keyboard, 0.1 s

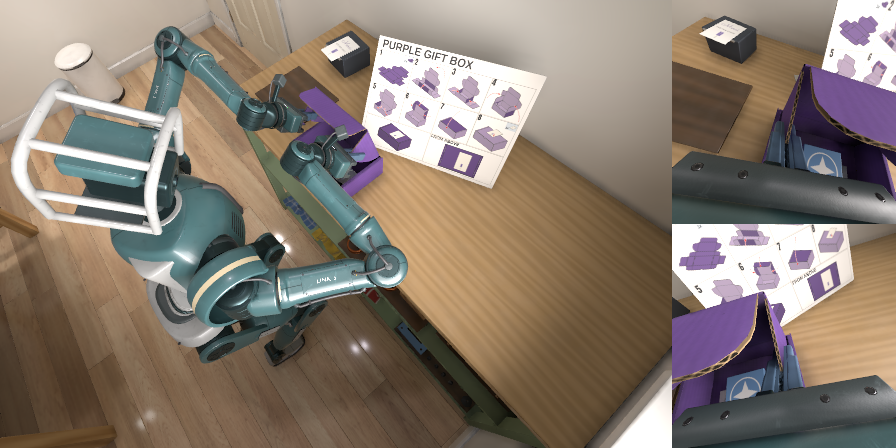R -18 719 562, 63 61 47, 59 1 -81, 2. L -148 720 717, 59 61 53, 68 -2 -73, 2. Base. Camera 1698, -10 89 45, 99 11 0

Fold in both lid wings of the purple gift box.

R> a4 f9 s3 i1 l2 x2 L> a4 f9 s3 i1 l2 x2
